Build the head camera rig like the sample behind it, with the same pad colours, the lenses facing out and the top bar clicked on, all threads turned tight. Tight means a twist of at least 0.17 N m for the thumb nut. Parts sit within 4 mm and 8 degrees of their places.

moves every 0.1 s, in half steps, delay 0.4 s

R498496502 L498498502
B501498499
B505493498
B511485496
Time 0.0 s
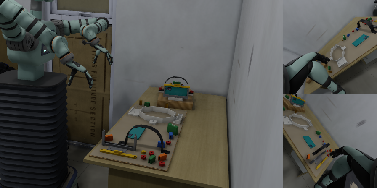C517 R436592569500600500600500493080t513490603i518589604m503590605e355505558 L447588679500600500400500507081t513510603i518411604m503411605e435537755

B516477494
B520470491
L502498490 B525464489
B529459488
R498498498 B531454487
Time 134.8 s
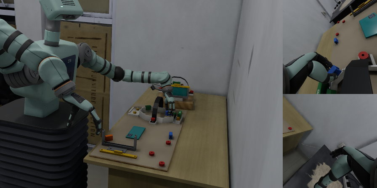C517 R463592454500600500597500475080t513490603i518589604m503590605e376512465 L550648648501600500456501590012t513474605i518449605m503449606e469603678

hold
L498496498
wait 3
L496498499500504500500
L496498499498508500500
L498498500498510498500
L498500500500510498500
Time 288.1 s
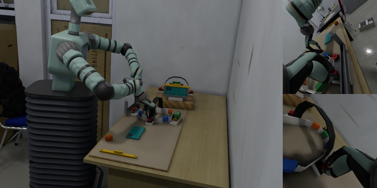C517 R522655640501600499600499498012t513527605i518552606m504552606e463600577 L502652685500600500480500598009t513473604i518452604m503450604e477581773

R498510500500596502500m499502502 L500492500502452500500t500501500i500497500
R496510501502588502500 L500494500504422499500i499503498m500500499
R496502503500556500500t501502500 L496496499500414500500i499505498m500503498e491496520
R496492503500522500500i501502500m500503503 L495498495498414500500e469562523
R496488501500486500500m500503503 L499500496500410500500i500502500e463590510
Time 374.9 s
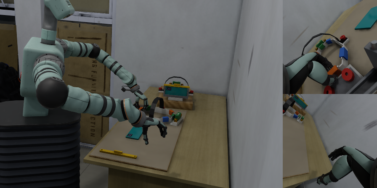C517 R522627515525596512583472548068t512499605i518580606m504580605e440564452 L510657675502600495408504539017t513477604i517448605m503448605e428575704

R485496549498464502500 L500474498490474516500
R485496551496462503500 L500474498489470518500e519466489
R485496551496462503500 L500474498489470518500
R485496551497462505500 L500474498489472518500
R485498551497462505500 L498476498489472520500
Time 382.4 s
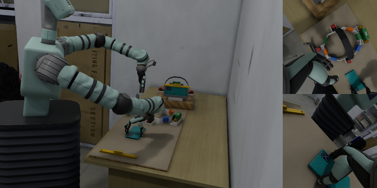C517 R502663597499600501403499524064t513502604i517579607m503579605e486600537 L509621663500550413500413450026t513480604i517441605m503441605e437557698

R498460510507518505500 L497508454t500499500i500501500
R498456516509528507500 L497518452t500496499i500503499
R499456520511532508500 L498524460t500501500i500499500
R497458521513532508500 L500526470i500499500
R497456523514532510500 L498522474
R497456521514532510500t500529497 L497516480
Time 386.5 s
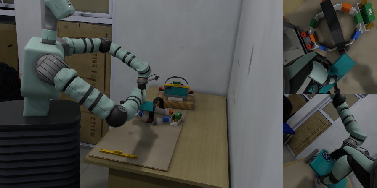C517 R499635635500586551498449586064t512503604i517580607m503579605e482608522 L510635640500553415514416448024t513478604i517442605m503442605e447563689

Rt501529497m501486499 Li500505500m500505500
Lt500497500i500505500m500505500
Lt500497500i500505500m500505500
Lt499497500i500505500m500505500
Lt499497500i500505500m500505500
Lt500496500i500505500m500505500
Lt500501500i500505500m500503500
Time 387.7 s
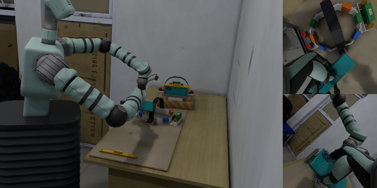C517 R499635635500586551498449586064t512502605i518579607m504579605e482608522 L510635640500553415514416448007t513472605i518453606m503453606e447563689

Li499510496
hold
Lt501486495
Rt501515500i500493501m500493500
Rt499500500i500499500m500499500
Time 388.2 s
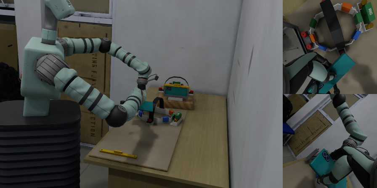C517 R499635635500586551498449586064t513503604i517580607m504579605e482608522 L510635640500553415514416448004t513470604i518454605m504453605e447563689

Rt500499500i500501500m500501500
Rt500499500i500502500m500502500
Rt500499500i500502500m500502500
Rt500498500i500502500m500503500
R497488492t500489499i500504499m500508500
R496474484t500491499i500505499m500506500
R496472484t500494499
R499484490i500503499
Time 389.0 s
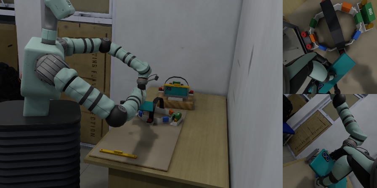C517 R499635635500586551498449586070t512500604i517583606m504582606e482608522 L510635640500553415514416448004t513470604i518454605m503453605e447563689

Rt500501500
Ri500501500
hold
hold
hold
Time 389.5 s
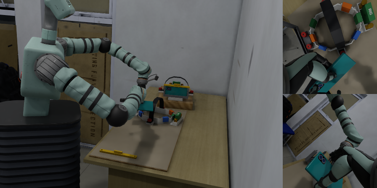C517 R499631632501586551498449586080t512490603i517586605m504588606e483606519 L510635640500553415514416448004t513470604i518454605m503453605e447563689

R496496499e478534513
Re453566525
Re443574535
Re438568546
Re433562554
Re433552563
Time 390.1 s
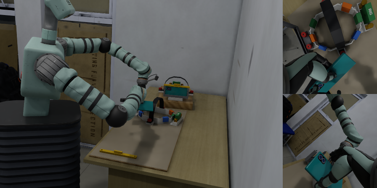C517 R499631632501586551498449586080t512492604i517587605m504588606e481609520 L510635640500553415514416448004t513470604i518454605m503453605e447563688

Re431542569
Re448524558
R498498498
hold
hold
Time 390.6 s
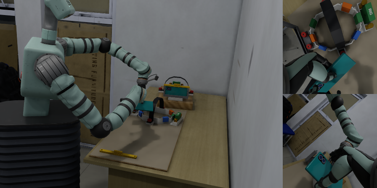C517 R499631632500586552498448586080t512492603i517587605m504588606e463627532 L510635640500553415514416448004t513470604i518454605m503453605e447563689

hold
R500476476500502500500e520494473
R502458447498506500500e537488434 L496492499498500500500
R504464420498514502500e523492414 L496482499
R506480404499524504500 L496474501500502498500
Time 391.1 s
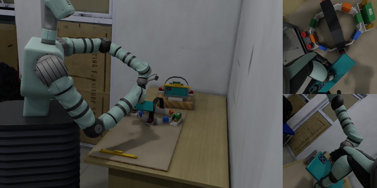C517 R499631632500586551498449586080t512492603i517587605m504588606e456631539 L510635640500553415514416448004t513470604i518454605m503453605e447563688

R507492396499528504500 L495474507503512493500
R507498396497530505500 L494476513504526489500
R507498398497530505500e461512431 L496478517504532487500
R509498396496530503500e456510436 L497480519504532485500
R509498396496528503500e456506438 L495480519504532485500
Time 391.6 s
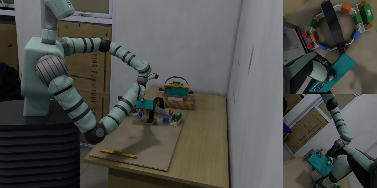C517 R501624617505586550508450586080t512492603i517587605m504588606e459630522 L509633641500552415513415449004t513470604i518454605m503453605e446561689

R509498396497528505500e456500438 L495480519504532487500
R508498394497530505500e455496440 L495480519504532487500
R509498396496530503500e451494445 L495480519504532485500
R509500396496530503500e452492451 L493482519504532485500
R509500396497530505500e452490453 L493482519504532487500
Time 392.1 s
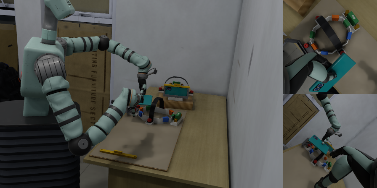C517 R504624588515588545533453582080t512492603i517587605m504588606e448633503 L508628646483556419488417445004t513470604i518454605m503453605e444560691

R511498395497532505500e455488456 L495482519504532487500t503486495i499509496m500506497
R511498395494532503500e456488462 L495484519504532485500
R509498396494530503500e456488466 L493486519504532485500
R508498394496530503500e457486470 L491486520504532487500
R510498393496530503500e460486474 L491486522504532487500
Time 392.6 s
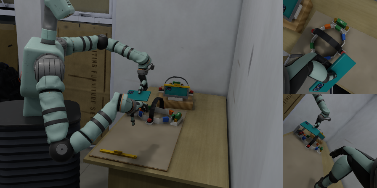C517 R506624562523590538554456572080t512492603i517587605m504588606e434631487 L507624651469562428463422449004t513470604i518454605m503453605e442559694

R511500395497532505500e466486477 L493488521504532485500
R511500395497532505500e469488480 L493490521504532485500
R510498393494532503500e473488484 L491490524504532487500
R508498394494530503500e478488485 L491490522504532487500
R508500394496530503500e482490487 L491494522504532487500
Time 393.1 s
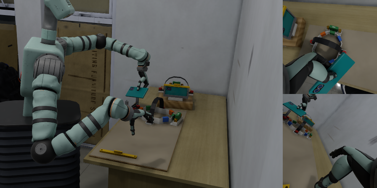C517 R510624531530592527575460553080t512492603i517587605m504588606e422627478 L505621657456570444437432463004t513470604i517454605m503454605e439559697

R509502396496532503500e486492490 L491494524504532485500
R509502400497532505500e491494493 L491494522504532485500
R509508410497532505500 L491494522504532487500
R507516422494532503500 L491496522504532487500
R504520435494532503500 L489496524504532485500t501486495
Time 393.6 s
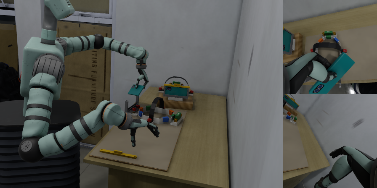C517 R513624502532593515588464531080t512492603i517587605m504588606e415624473 L503620664451578461420442482004t513470604i517454605m503454605e435560700

R502518449496530503500 L489494524504532485500
R500512472498518502500 L489496522504532487500
L491496522504532487500
L491496520504532487500
L491496518502530488500
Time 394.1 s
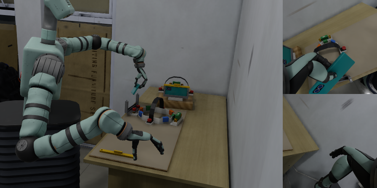C517 R515627479532595503595468505080t512492603i517587605m504588606e413623472 L501619671454586480411454507004t513470604i517454605m503454605e430561703

L492504513503520491500
L493510509501510496500
L497506505500504498500
hold
hold
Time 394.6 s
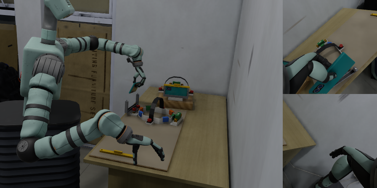C517 R516629476531595500595469498080t512492603i517587605m504588606e413624474 L499620676460592495412463530004t513470604i517454605m503454605e426563706

hold
hold
hold
hold
L498496500
hold
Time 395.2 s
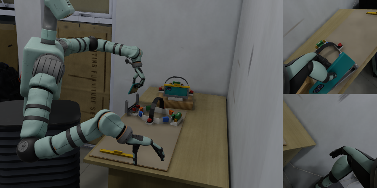C517 R516629476531595500595469498080t512492603i517587605m504588606e413624474 L499621678463593498413466536004t513470604i517454605m503454605e425565707

hold
L498502500504506497500
L500508500506510497500
L500514498
L500520500
L499520504502500500500
L499516504
L499512504502500498500
L498510502504502497500
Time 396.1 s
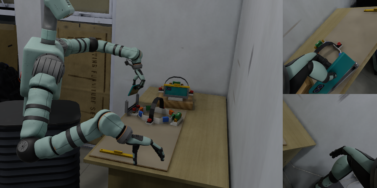C517 R516629476531595500595469498080t512492603i517587605m504588606e413624474 L499625678464593502414466539004t513470604i517454605m503454605e425566706

L496508501508502497500e502498500
L495510497510504497500e500496500
L493512497510504497500t500486495i500509497
L493514497509504495500
L491522497509504495500
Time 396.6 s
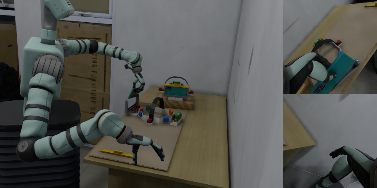C517 R516629476531595500595469498080t512492603i517587605m504588606e413624474 L499629679465594505414466539004t513470604i517454605m503454605e426568706

L491526497508502497500
L494528499506502497500
L495528497506502497500
L497526496
L498520498
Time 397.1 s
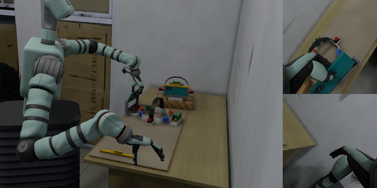C517 R516629476531595500595469498080t512492603i517587605m504588606e413624473 L498634678469594513414466539004t513470604i518454605m503454605e425569706

L498510498
hold
hold
hold
hold
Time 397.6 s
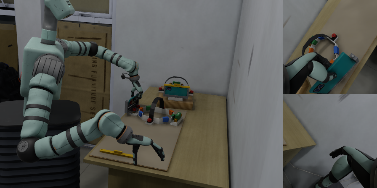C517 R516629476531595500595469498080t512492603i517587605m504588606e413624473 L498642678470594517414466539004t513470604i518454605m503454605e426573706

hold
L496496501
L496496501500498498500
L498500500
L500504500502500498500
L500506500
L500502498500500498500
L498498498495500491500
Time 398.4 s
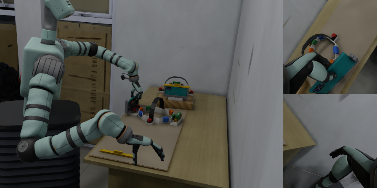C517 R516629476531595500595469498080t512492603i517587605m504588606e413624474 L498643678471594517414467538004t513470604i518454605m503454605e425573706

L494494501491500483500
L487494506490500475500
L481496509487500470500
L479496509487500468500
L481498507487500470500
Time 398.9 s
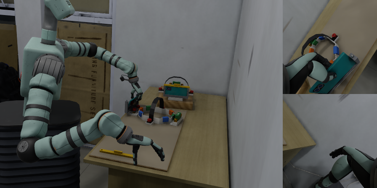C517 R516629476531595500595469498080t512492603i517587605m504588606e413624474 L498644677474595516413470539004t513470604i518454605m503454605e424574706

L486502504491500481500
L494504501
L498506500
L498506500
L496504501
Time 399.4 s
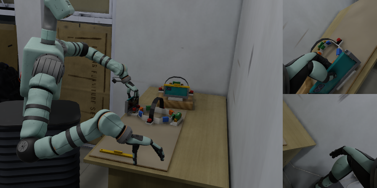C517 R516629476531595500595469498080t512492603i517587605m504588606e413624473 L495644679501600505408499540004t513470604i518454605m503454605e409575712

hold
hold
hold
Lt500489496i499507497m501504498
L498496498t500496499i500502499m500501499
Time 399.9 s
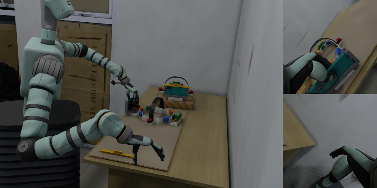C517 R516629476531595500595469498080t512492603i517587605m504588606e413624473 L494646679504600503408502540004t513470604i518454605m503454605e408577712

Lt500501500i500499500m500499500
L498498500t500501500i500499500
Lt500502500i500498500m500498500
L498492500t500502500i500498500m500498500
L498478498t500506500i500493500m500493500
L497460496500502500500t500511500i500488500m500488500
L499438490500510500500t500509500i500488500m500489500
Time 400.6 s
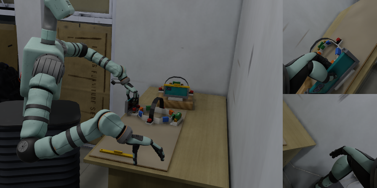C517 R516629476531595500595469498080t512492603i517587605m504588606e413624474 L494646679503600503408502540007t513472604i518452606m503452605e408577712

L496428476500518500500
L494442444500524502500
L493464412500528502500
L493484396498528502500e544504485
L490494390498528502500
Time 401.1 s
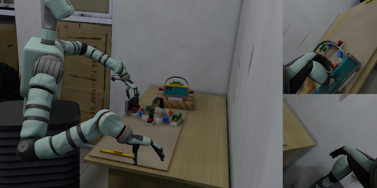C517 R516629476531595500595469498080t512492603i517587605m504588606e413625474 L494638678503600503410502543027t512481604i518441606m503441605e407572713

L489496388500528500500
L490498390500528500500
L490496390498528500500
L490496390498528502500
L490498390498528502500
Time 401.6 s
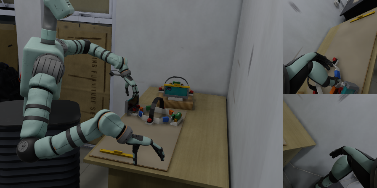C517 R516629476531595500595469498080t512492603i517587605m504588606e413624474 L493630658503600503422500562032t512483604i518438606m503439605e416571710

L490498390498528500500
L490496392500528500500
L490496390500528500500
L490496390498528500500
L490496392498528500500
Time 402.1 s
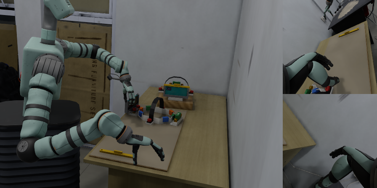C517 R516629476531595500595469498080t512492603i517587605m504588606e413624474 L490630625502600502443500582032t512483604i518438606m503439605e432577701

L490498392498528500500
L490498392498528500500
L488498393498528500500
L488504395500526500500
L491520398500526500500
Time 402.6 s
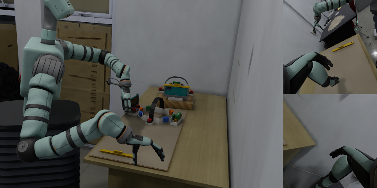C517 R516629476531595500595469498080t512492603i517587605m504588606e413624474 L488630597502600501465499594032t512483604i518438606m503439605e450580682

L492538406498528500500
L492554422498528500500
L493562438498528500500
L495558450498528500500
L494548460498526500500e488524433
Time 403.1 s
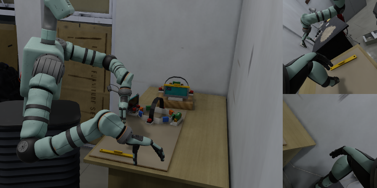C517 R516629475531595500595469498080t512492603i517587605m504588606e413624474 L486633564501600501493499600032t512483604i518438606m503439605e461584655

L496538476500518498500e493506453
L498528488500512498500e495500468
L497514496e497498482
hold
hold
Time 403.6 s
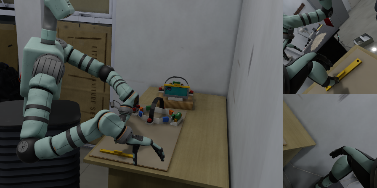C517 R516629476531595500595469498080t512492603i517587605m504588606e413624474 L484647548499600501518500598032t512483604i518438606m503439605e459594633

hold
hold
hold
hold
hold
hold
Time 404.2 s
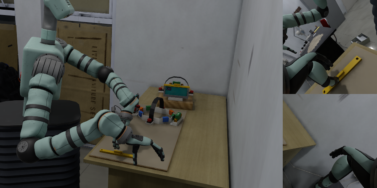C517 R516629476531595500595469498080t512492603i517587605m504588606e413624474 L484653545500600500525500597032t512483604i518438606m503439605e458593629

L498514502t500494500i499506500m501505500e499502494
L498530502e497504490
L498530502i500506500m500505500e494506489
L498524502t500496500i500506500m500505500e492506489
L496516503t500496500i500506500m500505500e497502492
R496496503 L496508503t500496500i500506500m500505500e499498494
L498502500498500498500t500496500i500507500m500505500e499498496
Lt500496500i500506500m500505500
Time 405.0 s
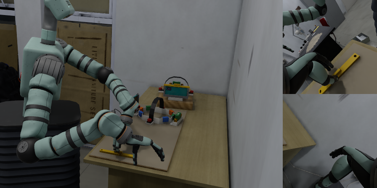C517 R516629475531595500595469498080t512492603i517587605m504588606e413624474 L485658545500600500525500597022t513478604i518443606m504443605e458594628

L498496502500500500500t500496500i500507500m500505500
Lt500496500i500506499m500505500
Lt500499500m500501500
Lt500494498i499505498m500502499
L496498501t501489496i499507497m500502498
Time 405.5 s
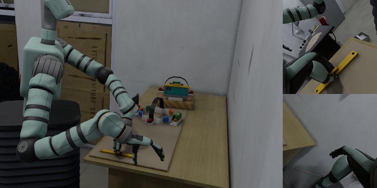C517 R516629476531595500595469498080t512492603i517587605m504588606e413624474 L485661545500600500525500597009t513473604i518452606m504451605e457594627

Lt501486495i499508497m500504498
hold
Li499509497m500505498
L498494502
L499482506500496500500t502487496
